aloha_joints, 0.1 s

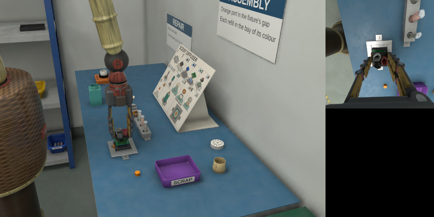R joints -6 23 44 102 0 11 86, 465 48 76, 0 0 -100, 98 19 0, 49. Torso joints 366. Base. Camera 505 -951 670, 10 89 -45, 99 -11 1
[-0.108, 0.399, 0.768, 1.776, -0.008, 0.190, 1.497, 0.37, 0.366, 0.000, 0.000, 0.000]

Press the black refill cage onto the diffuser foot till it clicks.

[-0.105, 0.400, 0.768, 1.775, -0.007, 0.190, 1.494, 0.30, 0.366, 0.000, 0.000, 0.000]
